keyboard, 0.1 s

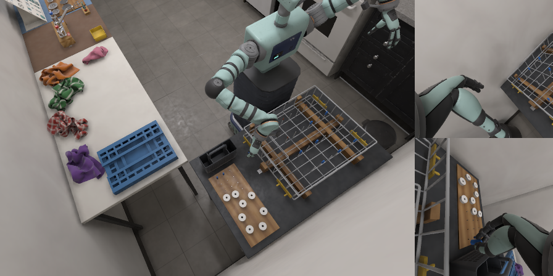R 108 1089 450, -31 94 13, -40 0 -92, 4, tips 13 30 104, 20 46 105, 5 46 105. L 642 735 784, 0 100 0, -52 0 85, 81, tips 13 10 103, 18 -89 104, 3 -90 105. Base. Camera 2101, -9 89 44, 100 10 0

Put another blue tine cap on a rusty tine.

R> d18 r13 w8 q1 x4
